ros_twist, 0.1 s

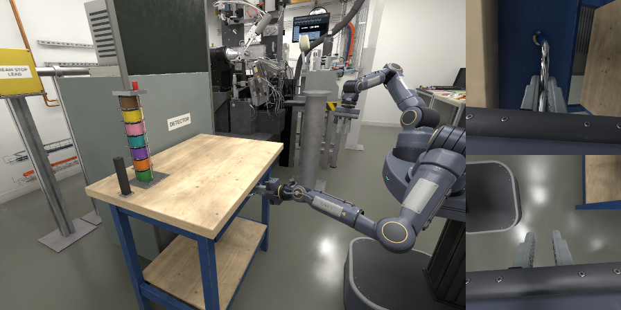R 375 -145 931, 8 24 -97, 100 0 8, 24. L 698 237 718, 94 -21 -25, -26 1 -97, 11. Base. Camera 395 1065 1247, 42 -83 -37, -90 -44 -3

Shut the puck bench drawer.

right_twist: {linear: {x: 0.000, y: 0.000, z: 0.000}, angular: {x: 0.00, y: 0.00, z: 0.00}}
right_gripper: {position: 0.024}
left_twist: {linear: {x: 0.000, y: 0.000, z: 0.000}, angular: {x: 0.00, y: 0.00, z: 0.00}}
left_gripper: {position: 0.034}
cmd_vel: {linear: {x: 0.000, y: 0.000}, angular: {z: 0.00}}
